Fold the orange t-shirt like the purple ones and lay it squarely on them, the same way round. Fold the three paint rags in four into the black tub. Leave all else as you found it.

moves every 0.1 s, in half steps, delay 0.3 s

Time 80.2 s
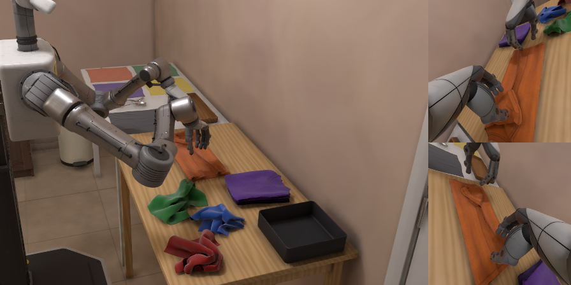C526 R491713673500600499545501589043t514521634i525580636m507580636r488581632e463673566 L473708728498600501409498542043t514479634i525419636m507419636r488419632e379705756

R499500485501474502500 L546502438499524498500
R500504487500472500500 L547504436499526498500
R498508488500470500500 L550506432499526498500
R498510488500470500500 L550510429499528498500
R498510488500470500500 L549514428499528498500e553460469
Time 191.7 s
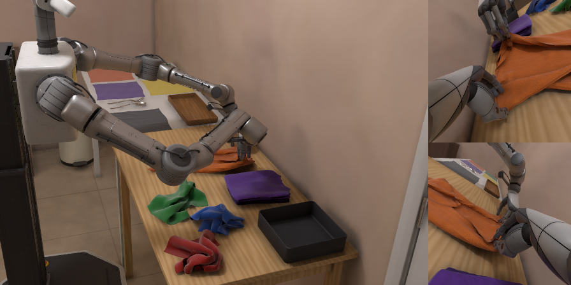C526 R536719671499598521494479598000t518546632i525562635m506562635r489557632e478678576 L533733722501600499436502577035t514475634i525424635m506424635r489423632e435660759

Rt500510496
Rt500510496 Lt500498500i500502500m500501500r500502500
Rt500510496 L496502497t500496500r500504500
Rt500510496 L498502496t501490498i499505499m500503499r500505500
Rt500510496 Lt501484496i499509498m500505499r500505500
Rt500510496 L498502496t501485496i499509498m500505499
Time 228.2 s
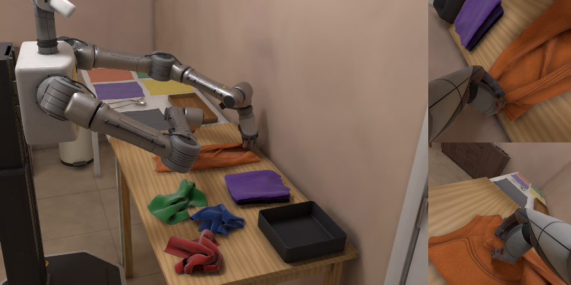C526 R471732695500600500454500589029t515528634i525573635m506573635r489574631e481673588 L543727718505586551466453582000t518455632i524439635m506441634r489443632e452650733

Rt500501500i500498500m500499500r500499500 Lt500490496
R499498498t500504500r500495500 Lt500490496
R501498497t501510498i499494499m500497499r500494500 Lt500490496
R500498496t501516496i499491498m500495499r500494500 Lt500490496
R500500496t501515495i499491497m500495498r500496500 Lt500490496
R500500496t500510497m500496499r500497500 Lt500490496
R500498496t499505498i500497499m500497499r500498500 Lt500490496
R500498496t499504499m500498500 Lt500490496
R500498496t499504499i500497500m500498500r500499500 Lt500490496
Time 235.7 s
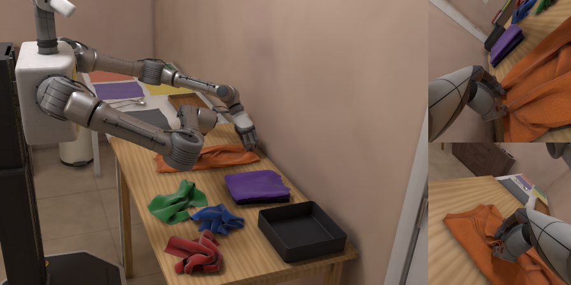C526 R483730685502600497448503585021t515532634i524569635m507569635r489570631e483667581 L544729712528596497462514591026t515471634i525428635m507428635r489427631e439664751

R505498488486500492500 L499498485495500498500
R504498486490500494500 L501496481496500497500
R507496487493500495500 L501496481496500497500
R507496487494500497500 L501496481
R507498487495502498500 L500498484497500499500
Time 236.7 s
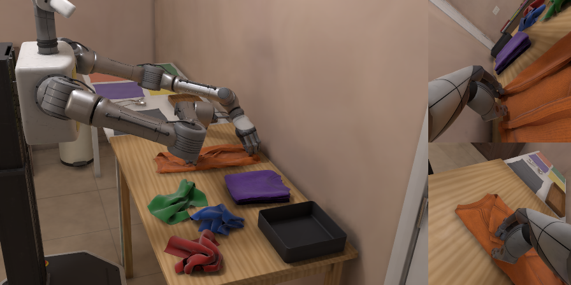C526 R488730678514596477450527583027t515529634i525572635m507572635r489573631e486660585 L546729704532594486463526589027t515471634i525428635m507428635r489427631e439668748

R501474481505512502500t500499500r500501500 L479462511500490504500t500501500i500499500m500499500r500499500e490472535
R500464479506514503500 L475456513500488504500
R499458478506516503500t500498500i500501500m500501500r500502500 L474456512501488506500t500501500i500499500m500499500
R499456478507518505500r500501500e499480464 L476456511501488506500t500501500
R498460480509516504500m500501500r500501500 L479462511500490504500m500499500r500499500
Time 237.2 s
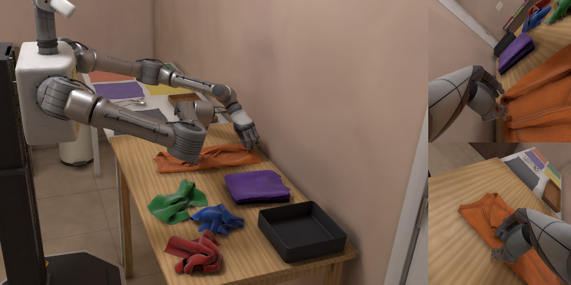C526 R489726674512597477456526586028t515529634i525573635m507573635r489573632e486659579 L543723706530595489457524587029t515472634i525427635m507427635r489426631e436664756

R499468485506512503500 L482472510500492504500
R499478489504508503500 L487480505500494504500
hold
L497496499500500500500
hold
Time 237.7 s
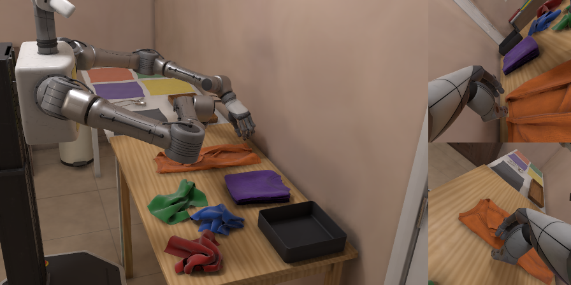C526 R489716669506598483468518593031t515527634i525574635m507574635r489575632e485655569 L538713709526596492447521582031t515473634i525426635m507425635r489425631e431656765

hold
hold
hold
L499498498
hold
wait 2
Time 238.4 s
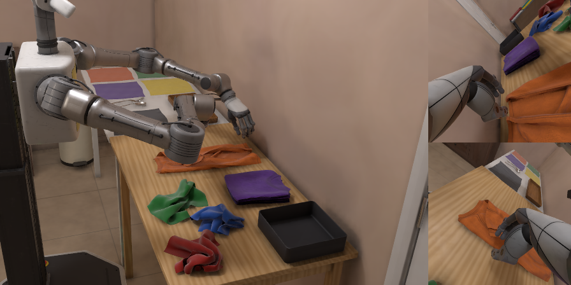C526 R489715669505598483470517594031t515527634i525574635m507575635r489575632e485654568 L537712710526596493446521581031t515473634i525426635m507425635r489424631e431655766

R494496497500506500500 L486492503500498500500
R490496494502510499500i500501500 L472486511501496502500t500501500i500499500
R487494493502512499500 L458482516502494504500
R485494492503516501500 L452480517501492506500m500499500
R481496490504518500500 L447478520501490506500
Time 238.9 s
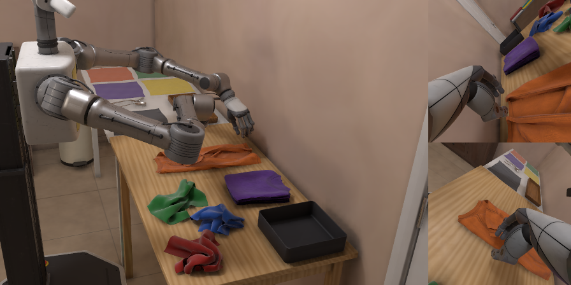C526 R488715668505599483472517595031t515527634i525574635m507575635r489575632e485654567 L536711710525596493445521581031t515473634i525426635m507425635r489424631e430655767

R480496488504520500500t500499500m500501500r500501500 L443478520501490506500t500501500i500499500m500499500r500499500e461480537
R478494489504522500500 L437478518501490506500e461476537
R478496489504522500500t500499500i500501500m500501500 L433480516500490509500t500501500m500499500e459484534
R478496489504524500500 L432482514500488509500e458486532
R476494490503526501500t500499500 L435484510502488508500t500501500r500499500e460490526
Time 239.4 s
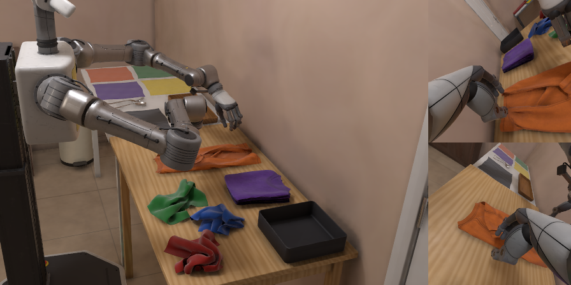C526 R484713666502599486488514598032t515527634i525575635m507575635r489576632e483656562 L522706716521598496437517576033t515474634i525424635m507424635r489424631e421650777

R476496490503524501500 L436490503502488508500e464496522
R476496490504524500500m500501500r500501500 L440492499499488507500i500499500
R476498490504524500500 L442496493499488507500
R476498490504524500500t500499500 L443498488499488507500
R477500492504522498500 L441502484500488509500
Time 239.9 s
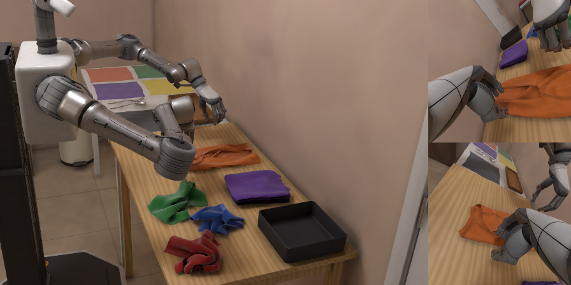C526 R478713664499599490511511599034t514526634i525576635m507576635r489576632e479661556 L504702719515599500428511568035t514475634i525424635m507423635r489423632e408647786

R479498495502520499500i500501500 L439504481500486509500t500501500m500499500r500499500
R480500497502520499500 L438506482500484509500
R479502500504520498500t500499500m500501500r500501500 L439506481498486508500i500499500
R478504501504520498500 L440506478498486508500
R477508503502522499500i500501500 L440508478499486507500
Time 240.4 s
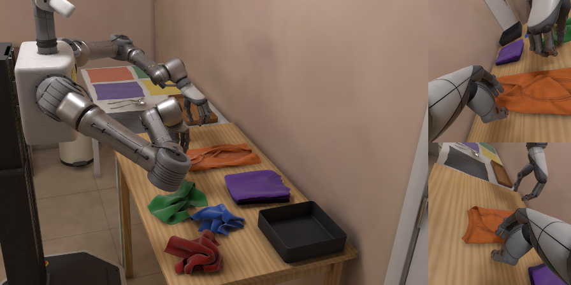C526 R472712662498600493532507594036t514525634i525577635m507577635r489577632e476669554 L488703715508600501419506558036t514475634i525423635m507423635r489422632e400649790

R476512506502522499500 L445508478499486507500
R477512508504522498500t500499500r500501500 L450510479499488507500t500501500m500499500
R478512510503522496500 L455510481500488504500
R478514510501522497500m500501500 L460512481501490502500
R478516510501520497500 L463516482501490502500e499522494
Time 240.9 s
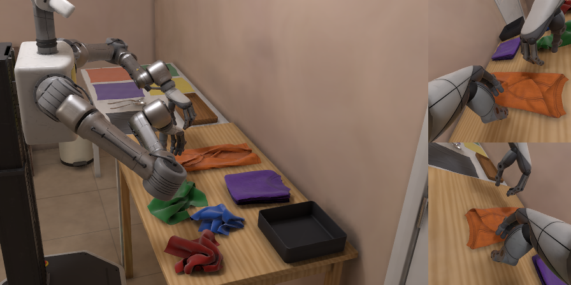C526 R467715664498600497551504586037t514524634i525578635m507578635r489578632e472678557 L472705710502600500411502546037t514476634i525422635m507422635r489422632e394654791

R481516511503518496500 L466520480501492502500r500499500
R484514509502514499500 L470524478501492502500e502526492
R486510508502512499500i500501500 L471530477500492500500e517486498
R489510504502508499500 L474534478500492500500e537446500
R492510502500506500500 L475534479500492500500e538452498
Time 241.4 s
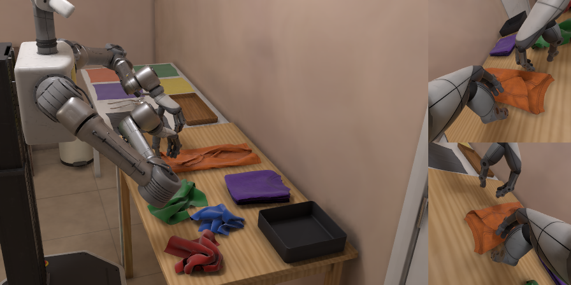C526 R462719667499600500566501575039t514523634i525578635m507578635r489579632e468690564 L462710705500600500407500538038t514476634i525422635m507422635r489421632e392660790

R497508499 L479530482500494500500e523490492
R497506499 L481528483498494501500
R497504499 L485524485
R497504499 L490516490501498502500
R499502498 L495508496
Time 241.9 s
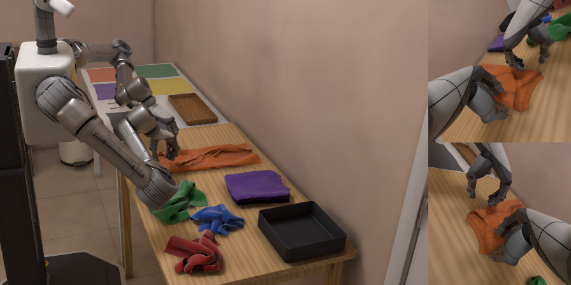C526 R460722668499600500571501571039t514523634i525579635m507578635r489579632e465694567 L456718700501600500405501531038t514476634i525422635m507422635r489421632e398655789

L498502496
hold
hold
R497502499 L499502498
R497506499 L499506498
R497512499e500500496 L499512498
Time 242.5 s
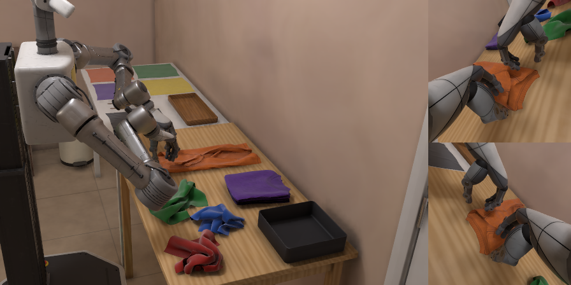C526 R460722668499600500571501571039t514523634i525579635m507578635r489579632e465694567 L455722698500600500404500529038t514476634i525422635m507422635r489421632e399660788

R497514499i500499500 L499514498
R499516498 L499516498
R496518497 L496518497
R496520497 L496520497
R497520499 L499520498
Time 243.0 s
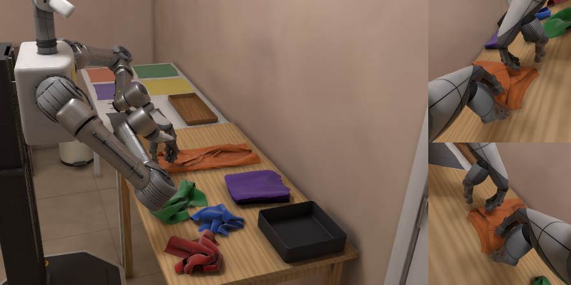C526 R460725668499600500571501571039t514523634i525579635m507578635r489579632e465695567 L455724698500600500404500529038t514476634i525422635m507422635r489421632e398662787

R497520499 L499518498
R496518497 L496518497
R497516499 L496516497
R499514498 L499514498
R499510498 L499510498
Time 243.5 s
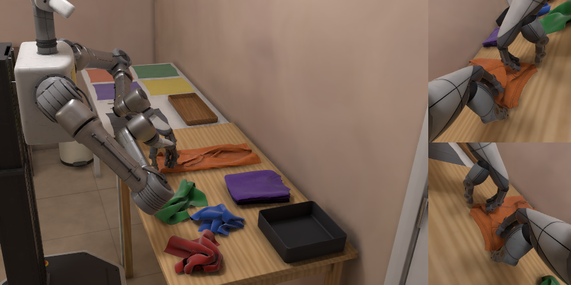C526 R459731668499600500571501571039t514523634i525578635m507578635r489579632e462697565 L455730698500600500404500529038t514476634i525422635m507422635r489421632e397666786

R497508499 L499508498
hold
R498506496500500500500m500500501 Li500499500
L497504499500500500500
Ri501502501 Le504496500
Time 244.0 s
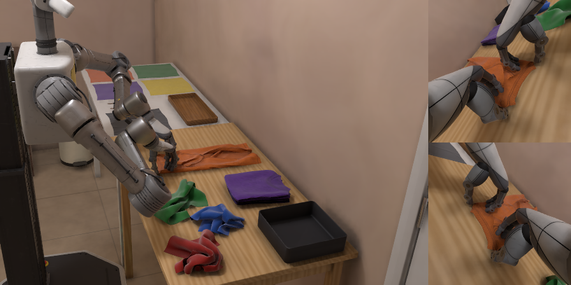C526 R459733668500600500571500571038t514523634i525577635m507578635r489579632e460699565 L455733697500600500404500529038t514476634i525422635m507422635r489421632e396668786

Lm500499501
Lm500499501
Rt500501500i500499500m500499500r500498500 L500502500t500499501i500500501m500500501r500502500
R497506499t500502500r500496500 Lt500498500i500501500r500505500
R500506500t500506499i500496499m500498500r500493500 L502502499t500492499i500504500m500502500r500506500
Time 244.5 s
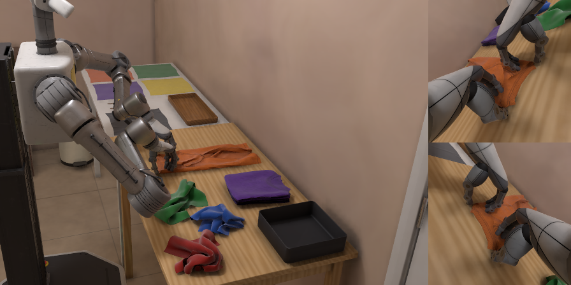C526 R459733668501600501571499571038t514523634i525577635m507577635r489579632e460699564 L455733697501600500404501529038t514476634i525422635m507422635r489421632e397668786

R501506502t500502500i500497500m500498500r500497500 L504504498t500498500i500503500m500502500r500502500
R501506502t500503501i500496501m500496501r500498500 L504504498t500497500i500502500m500501500r500502500
R500506500t500502501r500499500 L504502498t500492498i499505499m500502500r500504500
R500506500t501504500i500497500m500496500r500497500 Lt501484496i499508498m500504499
R500508500i500497499m500499500r500495500 L504502498t501486496i499508498r500503500
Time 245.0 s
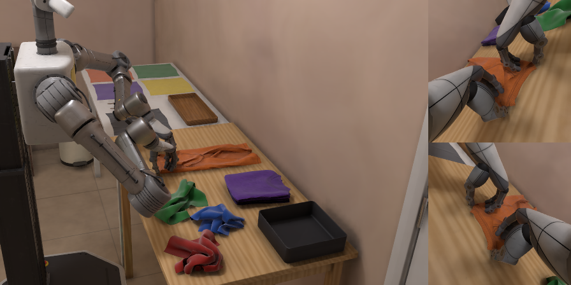C526 R460733669501600501571499571031t515527633i525574635m507575634r489573632e460699565 L455733697501600500404501529030t515472634i525425635m506425635r489426632e397668786

R500508500t501510497i500494498m500497499r500494500 L504502498t500491498i500506499m500503500r500502500
R500506500t501515496i499491498m500496499 L503500496t499495499i500504499m500503500r500502500
R500506500t501514496i499492498 L503500496t499497499i500504499r500502500
R501504502t500509498i499494499m500498500 L504500498t499497499m500503500r500503500
R501504502t499505499i500496499m500498500r500498500 L504500498t499497499i500503500
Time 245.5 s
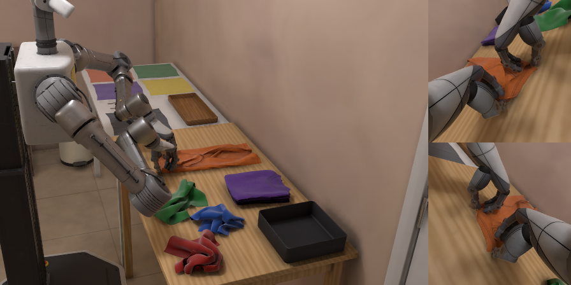C526 R460733669500600501571499571021t516533633i525569635m506571634r489568632e461699565 L457734697500600500404500529009t518457630i524434633m506430633r489431631e398668785

Rt499503499i500496499r500498500 L503500496t499497499r500502500
R500504500t499504499m500498501r500498500 L503500496t499497500i500502500m500501501r500502500
R501504502t499504499i500496500r500498500 L504500498t499497500i500502500m500501501
R503502501t499505498 L504500498t499496499i500503499m500502500r500502500
R503504501t500506498i499495499m500498500r500498500e506492503 L504500498t499495499i500504499m500502500r500502500
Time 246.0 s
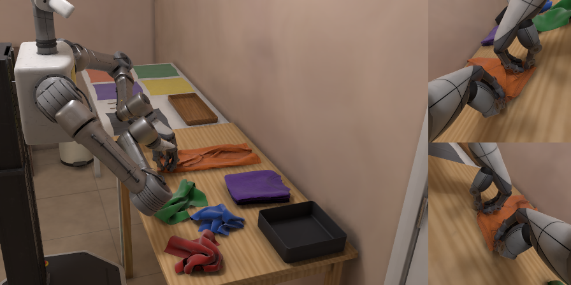C526 R461734670500600501571499571002t518545630i524561633m506565633r489564631e461699566 L458734697500600500404500529002t518454630i524438633m506434633r489434631e399668785

R501504502t500507498r500498500 L504500498t499495498r500502500
R501504502t500508498 L504500498t499495498m500501500
Rt500508498i500495499m500498500r500499500 Lt500494498i499504499m500502500r500502500
Rt500508498r500499500 Lt499495498
Rt500509497i500494498r500499500 Lt499496499
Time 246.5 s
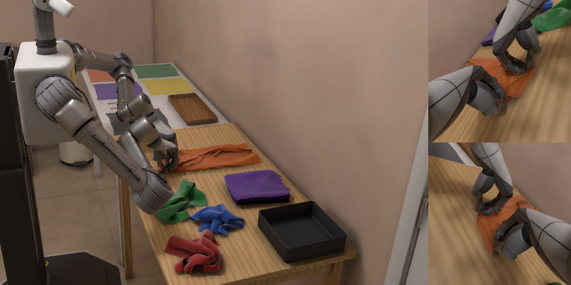C526 R462734671500600500571500571001t518544631i524560634m506563634r489561631e462698567 L459734696500600500404500529000t518453631i525440633m506437633r489438631e400668784

Rt500510496i499494498m500497499r500498500 Lt499496499i499503499m500501500
Rt500510496 Lt499495499r500501500
Rt500510496 Lt499495498i500504499m500502500
R499500498t500510496 L500496500t499495498r500502500
R501496497t500510496 L500492500t499495498
R501488497499500498500t500510497 L500486500t499494498i499504499m500502499
R502482499t500510497 L500480500t500494498
R502476499t500510497i499493498 L501476502501500497500t500494498i499505499
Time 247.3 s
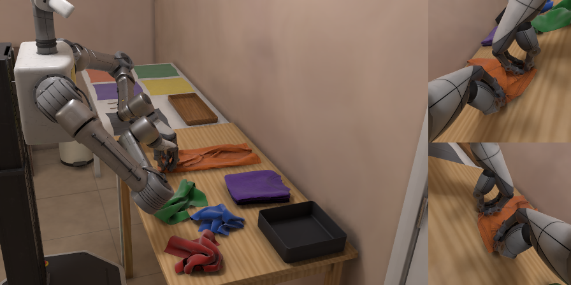C526 R462733671500600500571500571000t518544632i524559634m506562634r489558631e462698567 L459733696500600500404500529000t519451631i524441633m506439634r489440631e400668784

R504474498t500511496r500499500 L503474501t500494498m500503499r500501500
R502474499501500497500t500511496m500496499 L503472501t500494498
R503472501t501511496i499492497 L503472501t500493498i499506498
R504472500t501511496 L503474501501500497500t500493497m500503499r500501500
R504472498t501512496r500499500 L503472501t500493497i499507497
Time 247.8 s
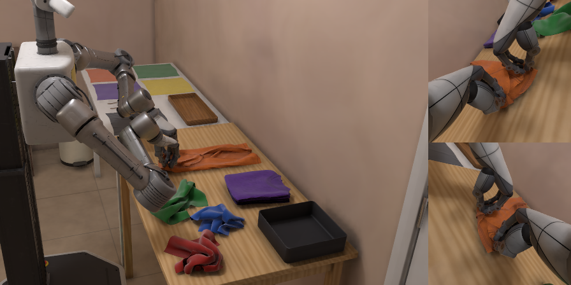C526 R463729671501600500571500571000t518544633i524559635m506562634r489558631e464696568 L460728697501600500404501529000t519451631i524441634m506439634r489442631e400665785

R502474499499500498500t501512496 L503474501t500492497m500504499e508478502
R502476499t501512496m500496499 L502476499t500492497e510478501
R502480499t501512495 L500478500502500499500t500492497i499506498e507484501
R502482499502500499500t501512495i499491497m500495498 L500480500t500492497r500501500e505486502
R502484499t501512495r500499500 L500486500t500492497i499507498e502490504
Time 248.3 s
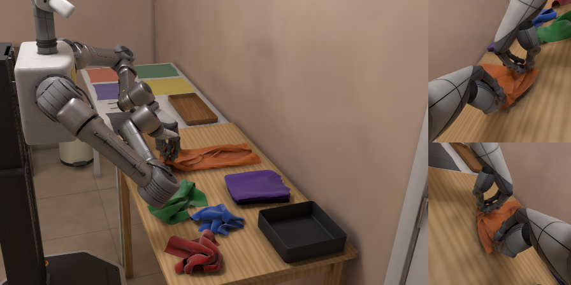C526 R464722671502600500571498571000t518544633i524559635m507562635r489556631e467693570 L461721698502600501404502529000t519451631i524442634m506440634r489443631e402660786

R500488500t501512495 L500490500499500498500t500492497e499492503
Rt501513495 L500492500t500491496
Rt501513495 L499496498t500491496
Rt501513495 Lt500491496
Rt501513495 Lt500491497
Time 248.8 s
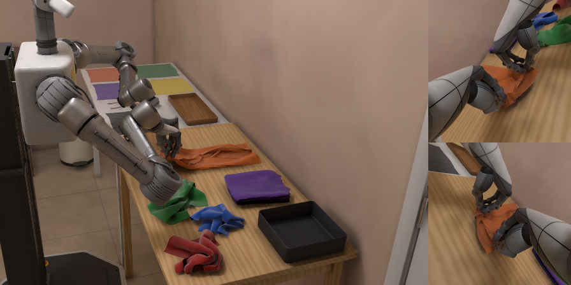C526 R465718671503600501571497571000t518544633i525558635m507561635r489555631e468691570 L461717698503600501404503529000t518451632i525442635m506440635r489444631e402657787

Rt501513495 Lt500491497
Rt501513495 Lt500491496m500504498
R499498498t501513495 Lt500491496i498508497m500505498r500501500
Rt501513495 L499500498t500491496
Rt501513495 Lt500491496
Rt501513495 Lt500491496
Rt501513495 Lt500491496
Rt501513495 Lt500490496
R499496498t501513495 L500496500t500490496
R501490497t501513495 L501490502t500490496
R503484496t501513495 L499484503t500490496
R503480496t501513495 L499480503t500490496
R505476497t501513495e514480501 L500476504t500490496
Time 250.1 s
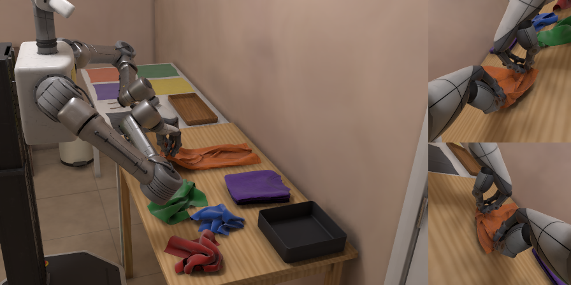C526 R465717672503600501571497571000t518544633i525558635m507561635r489555631e469691570 L462717698503600501404503529000t518451632i524442635m507440635r489445631e402656787

R508474498t501513495 L504472507t500490496
R508472498t501513495 L504472507t500490496e511448503
R508472498t501513495 L504472507t500490496e524398503
R508470498t501513495 L506470506t500490497e530384497
R508472498t501513495 L506470506t500490497e520400491
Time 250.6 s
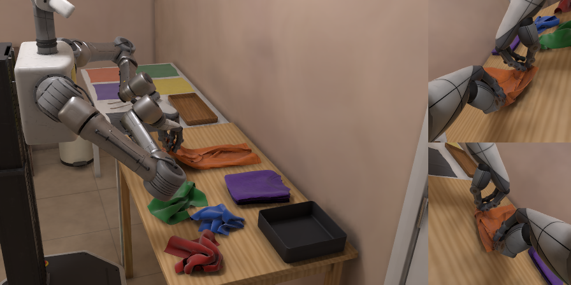C526 R467712671503600501571497571000t518544633i525558635m507561635r489555631e471687571 L462711700504600501404503529000t518451632i524442635m507441635r489445631e402652788

R509474500t501513495 L506472506t500490496e511426494
R512474500t501513495 L507474508t500490496r500501500
R515474503t501513495 L509474509t500490496i499509497
R515476503t501513495 L513474507501498502500t500490496
R516474505t501513495 L515474508t500490496
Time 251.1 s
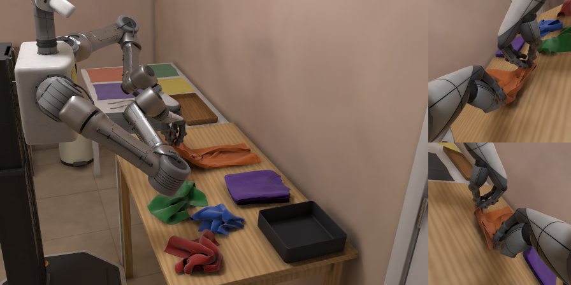C526 R469705671503600501571497571000t518544633i525558635m507561635r489555631e474683572 L464704702504600501404503529000t518451632i524442635m507441635r489445631e407627788

R518472504500502500500t501513495 L517472507t500490495m500505498
R518472504t501513495 L518472508t500490495
R519472506499502503500t501513495 L520472507498498501500t500489496
R522474506t501513495 L520474507499498503500t501489496
R522474506500502500500t501513495 L518474508t501489496
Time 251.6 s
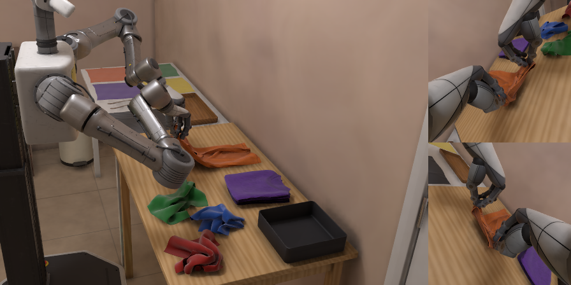C526 R474698673503600501571498570000t518544633i525558635m507561635r489555631e477678573 L468698704503600501404502528000t518451632i525442635m507441635r489446631e406620788

R519476506500502500500t501513495 L517476507500498500500t501489495
R516478505t501513495 L517478507t501489495
R515480503501502502500t501513495 L516480505501498502500t501489495
R515482503t501513495 L514482504t501489495
R513486502t501513495 L512486500t501489496e504484495
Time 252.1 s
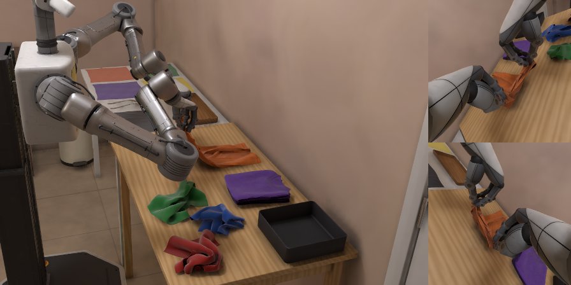C526 R480692675501600500572499569000t518544633i525558635m507561635r489555631e480672576 L474691707501600500404501527000t518451632i525442635m507441635r489446631e405614787

R507490501t501513495 L507488501t501489496e505488493
R503492501t501513495 L503492501t501489496e503492496
Rt501513495 Lt501489495
Rt501513495 Lt501489495
Rt501513495 Lt501489495
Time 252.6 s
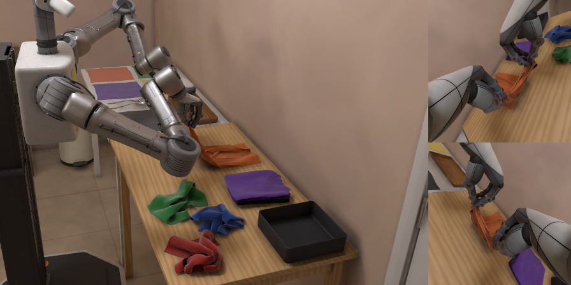C526 R484688676500600500573500568000t518544633i525558635m507561635r489555631e482670577 L478687708500600500404500526000t518451632i525442635m507441635r489446631e405609786

Rt501513495 Lt501489495
Rt501513495 L499498498t501489495
Rt501513495 Lt501489496
R498498496t501513495 Lt501489496
Rt501513495 Lt501489496
Rt501513495 L499498498498500501500t501489495
Rt501513495 Lt501489495
R499498498t501513495 Lt501489495
Rt501513495 Lt501489495
Rt501513495 Lt501489495
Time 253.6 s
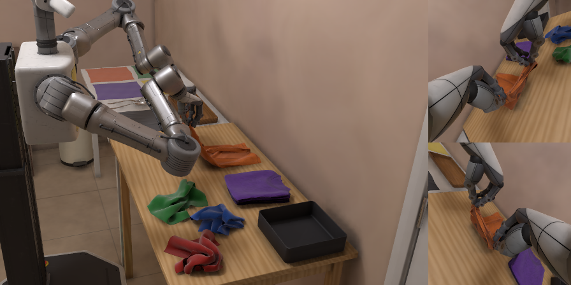C526 R484687676500600500573500568000t518544633i525558635m507561635r489555631e482669577 L478687708500600500404500526000t518451632i525442635m507441635r489446631e405609786

Rt501513495 Lt501489496
Rt501513495 Lt501489496
Rt501513495 Lt501489496
R502498499t501513495 L502498499t501489495
R510498501t501513495 L510498501t501489495
R521498505t501513495 L518498504t501489495
R531498506500498500500t501513495 L528500505502502499500t501489496
R536498508t501513495 L536498508t500490496r500501500
R541500509500498500500t501513495 L540498510500502500500t500490496
